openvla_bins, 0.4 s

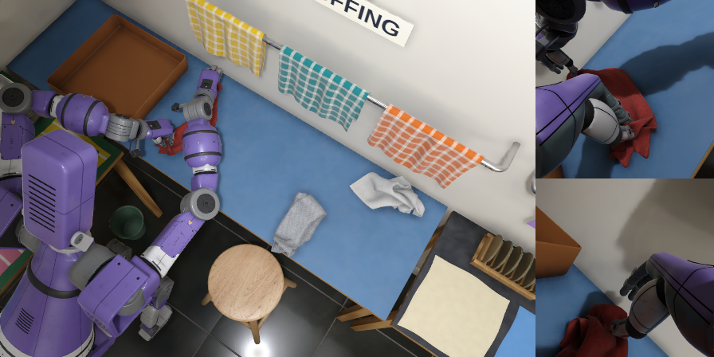R -198 -331 1500, 7 -11 99, 16 -98 -12, 40, tips 15 19 124, 21 74 125, 4 75 125, -12 75 122. L -340 -121 1463, 0 35 94, -85 49 -19, 0, tips 15 -39 125, 21 -53 126, 2 -49 125, -12 -47 121. Base. Camera 2126, 1 -35 -93

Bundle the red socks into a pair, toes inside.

135 132 90 120 125 119 107 128 128 128 128 128 128 128 128 128 128 128 128 128 128 128 128 128 128 0 128 128 128 128 128 128 128 128 128 128 128 128 128 128 128
